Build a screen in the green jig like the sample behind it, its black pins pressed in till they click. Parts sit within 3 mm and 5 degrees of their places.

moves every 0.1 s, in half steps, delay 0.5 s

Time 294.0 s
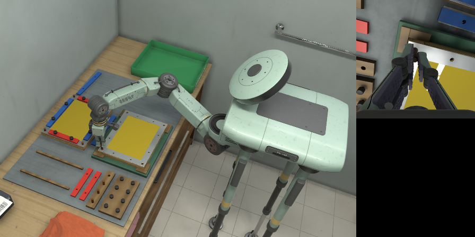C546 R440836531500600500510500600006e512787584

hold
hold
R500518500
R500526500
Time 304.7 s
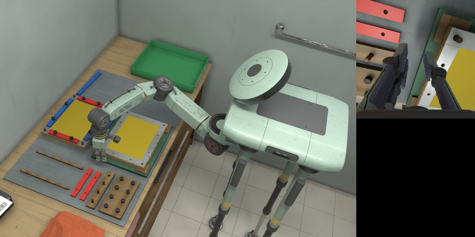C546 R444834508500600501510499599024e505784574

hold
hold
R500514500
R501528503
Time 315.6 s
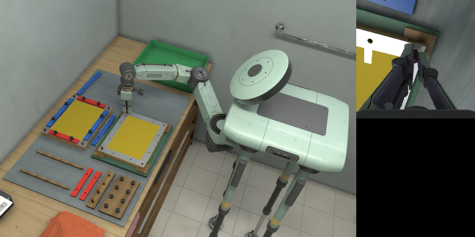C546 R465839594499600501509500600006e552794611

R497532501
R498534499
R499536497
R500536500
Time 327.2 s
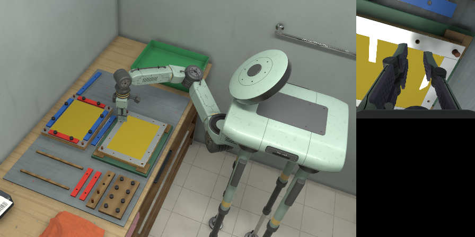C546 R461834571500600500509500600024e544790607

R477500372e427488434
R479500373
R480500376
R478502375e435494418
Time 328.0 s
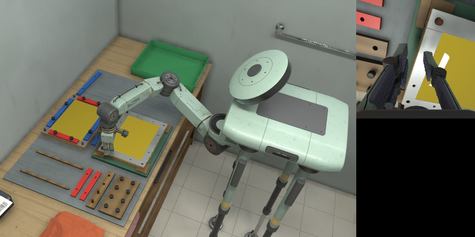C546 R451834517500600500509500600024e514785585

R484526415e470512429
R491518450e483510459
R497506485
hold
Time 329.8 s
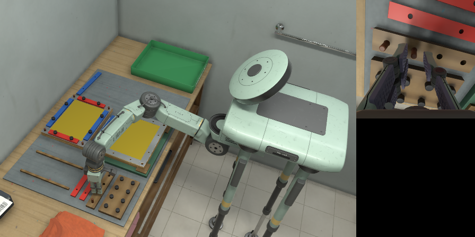C546 R444844475500600500510500600024e493789551

hold
hold
hold
R502496501
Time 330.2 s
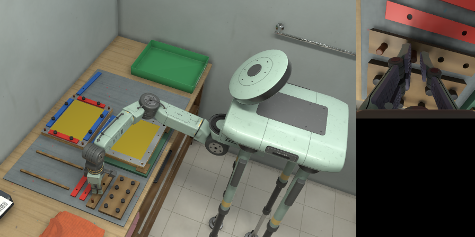C546 R444846475501600500509500600009e492790551

R502470501
R503440506e510466498
R521426529e522454523
R538430556
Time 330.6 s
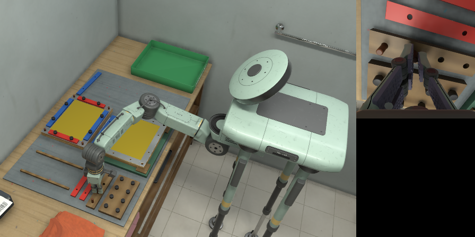C546 R444846475501600500509500600006e492790551

R554456581
R565482596
R570498603e563494604
R572502604e571494601
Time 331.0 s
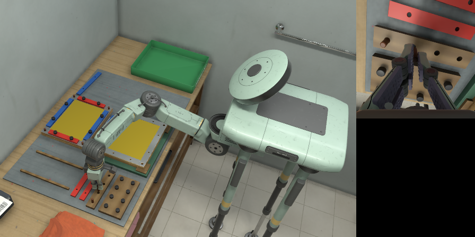C546 R445838476500600500509500600006e493787551

R571502601e574502594
R571502601e579510590
R569502600e586512585
R570502603e595514580
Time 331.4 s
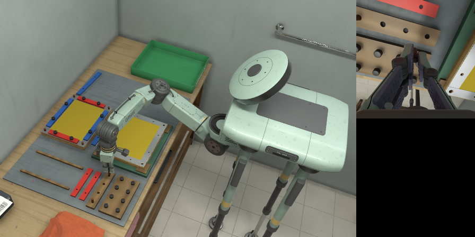C546 R457830494499600500509500600006e502782567

R573504605
R572502604
R568502602
R571502606e628508548
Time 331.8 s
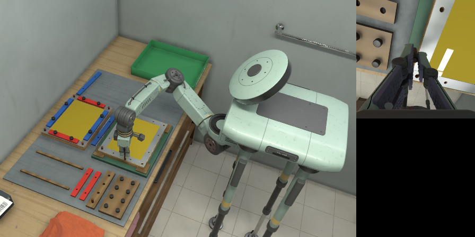C546 R472830515500600500509500600006e518782588

R572502604e640490534
R573500605e641500525
R571502601e639500511
R566502597e632502500
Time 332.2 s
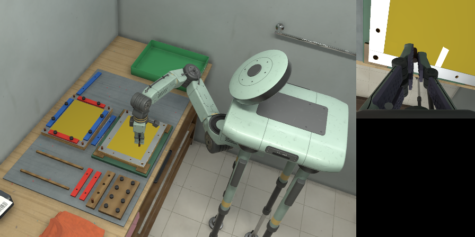C546 R487830537500600500509500600006e540786604

R558502583e615492489
R546500567e587490485
R523500537e545496492
R509500514e515498497
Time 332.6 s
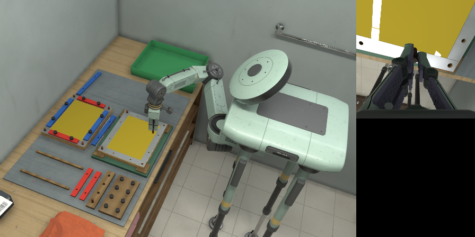C546 R502830559500600499509501600006e569788613

R500502500e503496499
Re500498500
hold
hold
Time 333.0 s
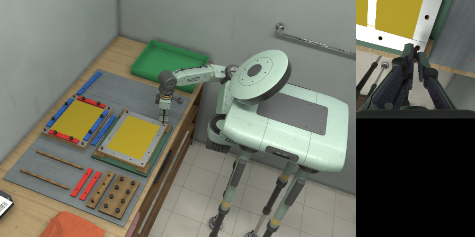C546 R513831575500600500510500600006e593787611

R500508500
R500518500
R500520500
R500516500
R502514501
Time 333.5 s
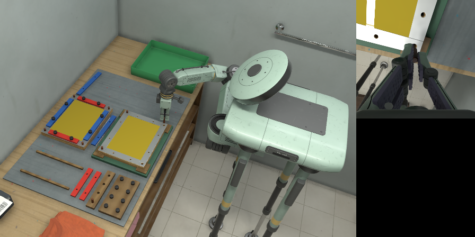C546 R513831576500600500509500600006e595787611

R502510501
R500508500
R500510500
R500512500
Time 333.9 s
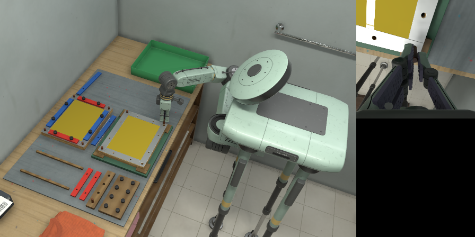C546 R513834576501600500510500600006e595788611

R499514502
R499516502
hold
hold
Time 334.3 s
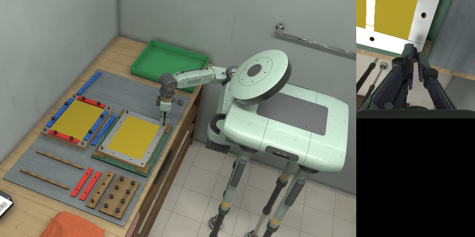C546 R514836576500600500509500600006e595790611

R499510502
R500504500
R498504499
R499504497
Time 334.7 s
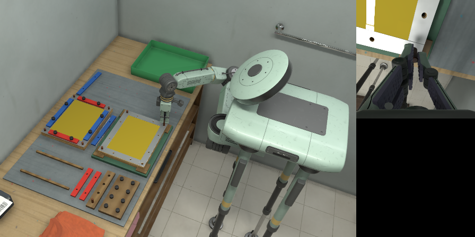C546 R514836576500600500509500600006e595790611

R501504498
R504504500
R503506504
R500506504
R495506504
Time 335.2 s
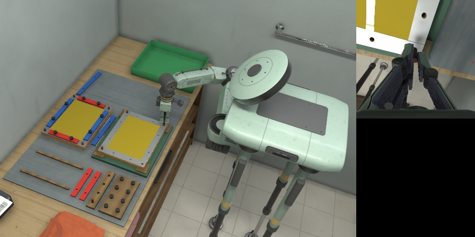C546 R514836576501600500510500600006e595790611

R495506502
R496508498
R497508496
R499510497
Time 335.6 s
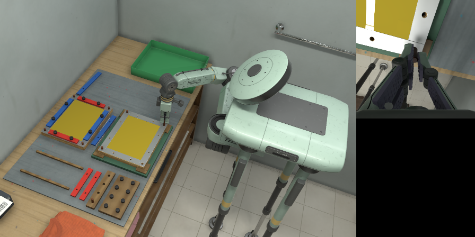C546 R514836575500600500509500600006e595790611

R500512500499500502500
R501514503
hold
R499516502
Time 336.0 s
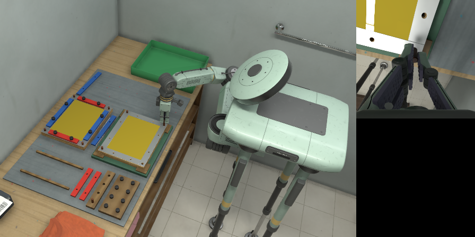C546 R513836576501600500510500600006e594790612

hold
hold
R500502500
R500488500
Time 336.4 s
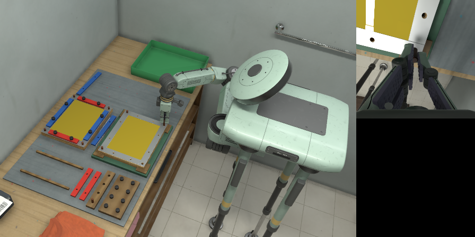C546 R514836576500600500510500600006e595790611

R500476500e503480495
R500468500e498478495
R500480500
hold
hold
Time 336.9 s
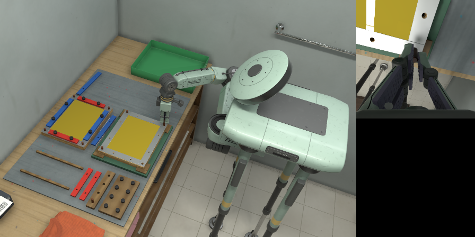C546 R514836576500600500510500600006e595790611

R500510500
R500518500
R500520500
R500516500
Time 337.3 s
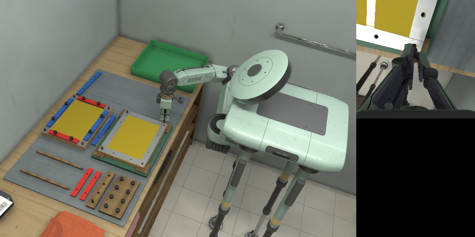C546 R514831576500600500510500600006e595787611

R500512500
R500510500
R500510500
R500508500
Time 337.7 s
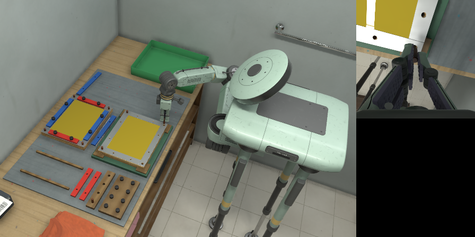C546 R514833576500600500510500600006e595788611

R500512500
R500516500
hold
hold
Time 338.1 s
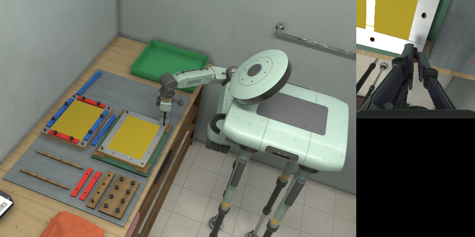C546 R514836576500600500510500600006e595790611

R498510499
R498504499
R499504497
hold
R502504496
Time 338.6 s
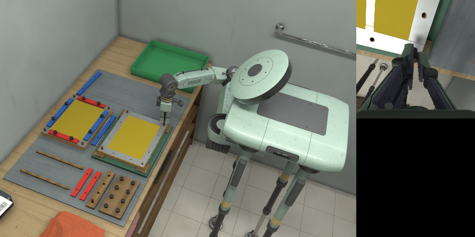C546 R514836576500600500510500600006e595790611

R503506499
R503506504
R500506504
R496506503
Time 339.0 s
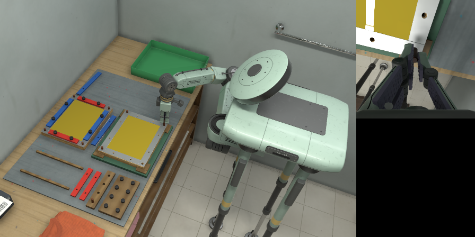C546 R514836576500600500510500600006e595790611

R495508502
R496508498
R497508496
R499510497
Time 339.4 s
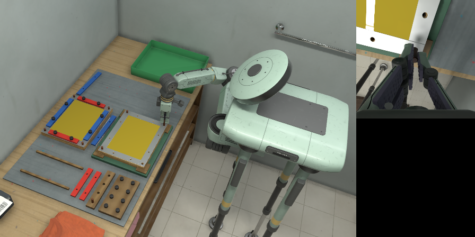C546 R514836575499600500510500600006e595791611

R500512500
R499514502
R499516502
hold
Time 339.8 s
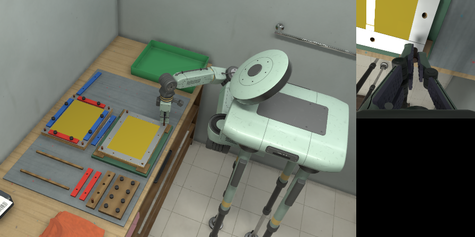C546 R514836575501600500510500600006e594790612

hold
R500502500e502492496
R500490500
R500476500
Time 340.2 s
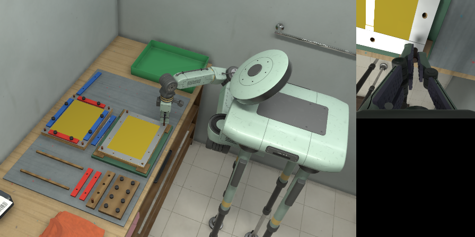C546 R514836575500600500510500600006e595790612

R500468500
R500480500
hold
hold
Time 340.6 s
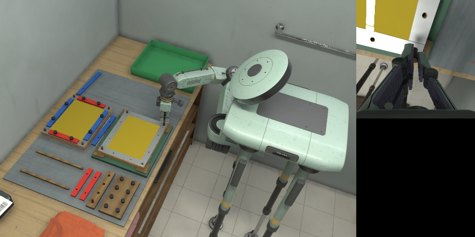C546 R514836575500600500510500600006e595790611

R499510502
R497518501
R497520501
R500516500
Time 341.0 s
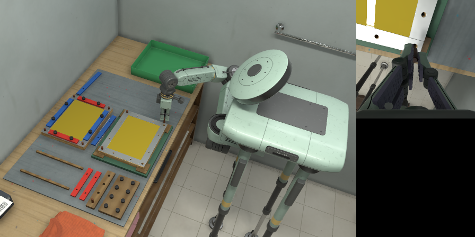C546 R514831575500600500510500600006e595788611

R502512501
R500510500
R500508500
R498510499
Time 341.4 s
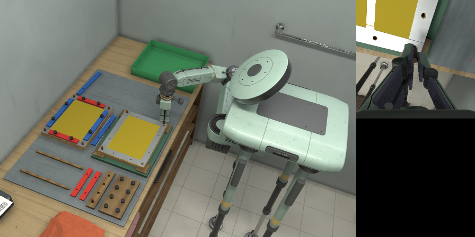C546 R513833576500600500510500600006e595788611

R498514499
R498516499
R498516499
hold
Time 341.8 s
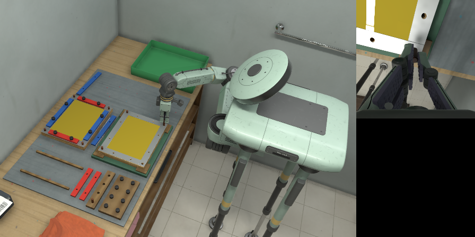C546 R513836576500600500510500600006e595790611

hold
R499510502
R497504501
R498504499
R497504496
R501504498
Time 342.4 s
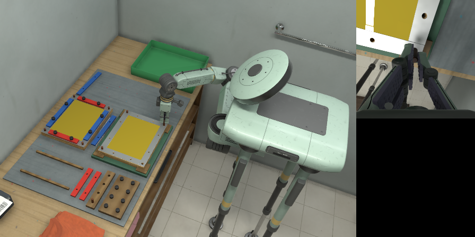C546 R513836575500600500510500600006e595790612

R504506500e511496497
R503504504e506496497
R501504507
R495504504
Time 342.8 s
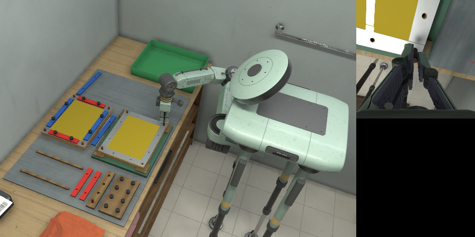C546 R513836575500600500510500600006e594790612

R495504502
R495504497
R497504496
R498506499
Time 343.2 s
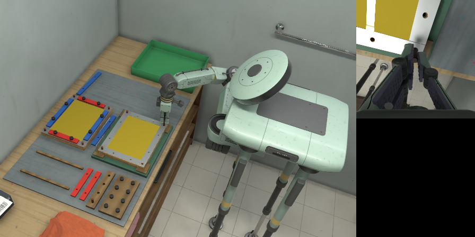C546 R514836575500600500509500600006e595790611

R499508502
R499510502
hold
hold
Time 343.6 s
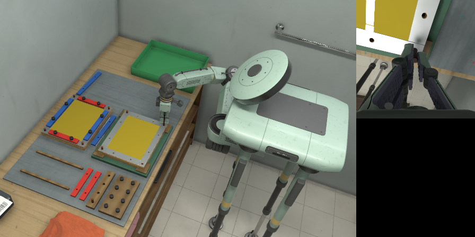C546 R513836575501600500510500600006e594790611

R500508500
hold
hold
R499516502
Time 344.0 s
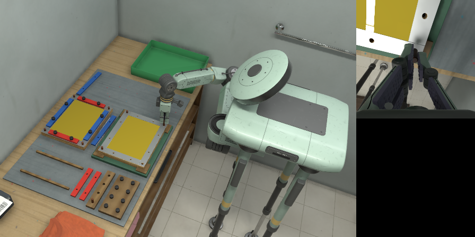C546 R513837575500600500510500600006e595790611

R500524500
R498530499
R498530499
R500528500
R502526501
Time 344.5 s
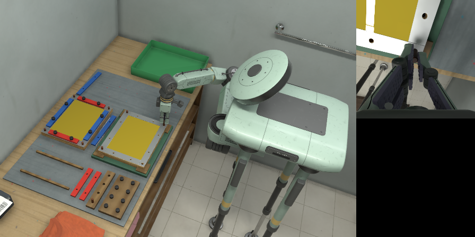C546 R513837575500600500510500600006e595790611

R501526503
R500528504
R498528504
R496530503
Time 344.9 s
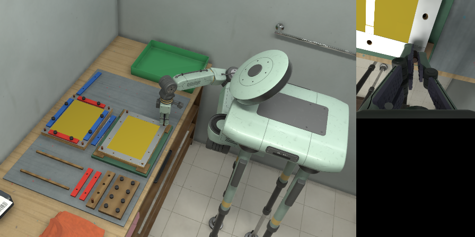C546 R513839575500600500510500600006e595791612

R497530501
R498532499
hold
R499532502
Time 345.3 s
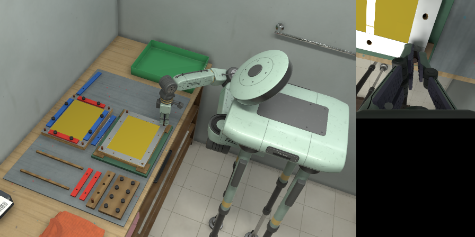C546 R513839575499600500510500600006e595792612

hold
hold
hold
hold
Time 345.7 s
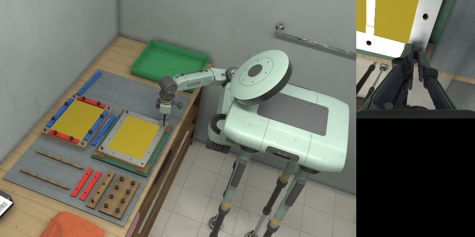C546 R513840575500600500510500600006e595792612

R499512502
R499504502501500498510
R499502502
hold
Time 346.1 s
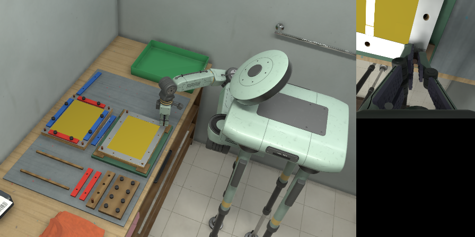C546 R513841575500600500510500600006e595793612

hold
hold
R500496500
R500492500500500500484
hold
